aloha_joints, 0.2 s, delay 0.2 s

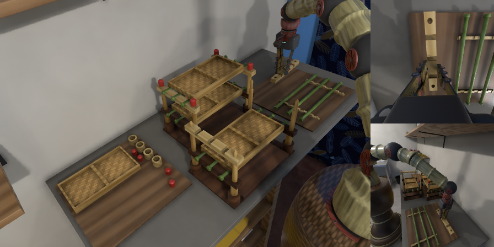R joints 43 55 16 46 0 62 45, 622 -544 82, 0 -1 -100, -100 -5 0, 25. Torso joints 242. Base. Camera 25 516 811, 60 -44 -67, -66 -74 -10
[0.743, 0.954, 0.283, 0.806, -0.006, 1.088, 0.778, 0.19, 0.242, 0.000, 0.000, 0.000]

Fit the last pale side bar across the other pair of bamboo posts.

[0.729, 0.680, 0.374, 1.048, -0.004, 1.036, 0.514, 0.09, 0.242, 0.000, 0.000, 0.000]
